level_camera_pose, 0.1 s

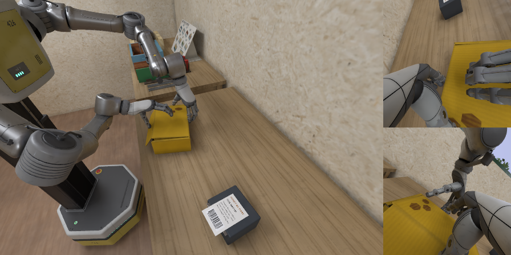R -180 507 636, 46 88 10, 86 -47 18, 104, tips 9 -11 133, 25 111 135, 6 113 136, -12 114 131. L -79 513 688, -28 93 24, -70 -37 60, 104, tips 9 10 133, 24 -113 134, 7 -112 135, -11 -113 132. Base. Camera 614, -4 67 74, 100 6 0
R455627409546588510586453518104t500500500i500500500m500500500r500500500 L480628422472593524430463560104t500500500i500500500m500500500r500500500 B500500500

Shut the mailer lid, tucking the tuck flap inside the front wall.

R457623409542590509588457519091t501509502i500502499m500501500r500499500 L481627422468590528432457560104i501503501r500501500
